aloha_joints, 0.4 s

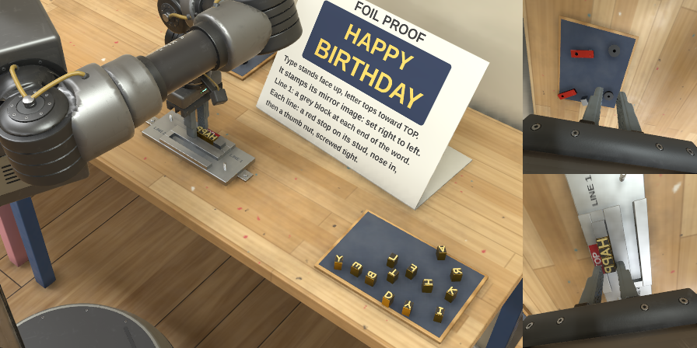R joints 95 -10 -112 101 -66 1 86, 398 44 34, 0 0 -100, -91 -41 0, 23. L joints 110 31 -123 94 -66 16 -95, 563 281 123, 0 0 -100, -91 -41 0, 23. Torso joints 766. Base. Camera -10 -1035 1055, 32 63 -71, 89 -45 1
[1.914, 0.533, -2.151, 1.632, -1.155, 0.272, -1.654, 0.21, 1.665, -0.171, -1.961, 1.759, -1.157, 0.016, 1.495, 0.21, 0.766, 0.000, 0.000, 0.000]

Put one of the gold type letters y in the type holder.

[1.914, 0.534, -2.151, 1.634, -1.156, 0.271, -1.653, 0.21, 1.710, -0.151, -1.921, 1.802, -1.181, 0.050, 1.517, 0.21, 0.766, 0.000, 0.000, 0.000]
